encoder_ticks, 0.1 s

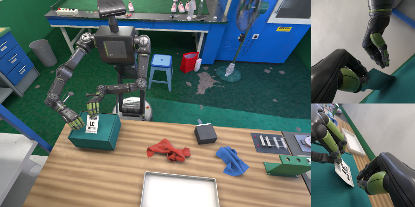R joints 68 24 -49 51 100 -56 -53, 682 -109 195, 20 35 -91, 47 78 41, 0, tips 15 41 124, 21 51 126, 4 49 125, -13 51 122, -28 53 109. L joints 46 1 -69 82 -54 -71 72, 612 -64 205, 87 16 -46, -48 14 -86, 0, tips 16 -41 123, 21 -51 125, 4 -51 125, -12 -46 120, -27 -49 109. Torso joints 460. Base. Camera 1172 391 1045, -63 -5 -77, -7 100 0
2819,2321,1486,2630,3182,1411,1443,0,15,41,124,21,51,126,4,49,125,-13,51,122,-28,53,109,2566,2054,1260,2982,1433,1242,2870,0,16,-41,123,21,-51,125,4,-51,125,-12,-46,120,-27,-49,109,460,0,0,2048

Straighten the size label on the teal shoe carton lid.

2818,2289,1470,2616,3171,1440,1450,0,16,45,123,21,48,125,4,49,125,-13,51,122,-28,53,109,2546,2056,1249,2978,1412,1238,2888,0,16,-57,117,20,-37,119,5,-46,121,-12,-46,120,-28,-50,109,460,0,0,2048
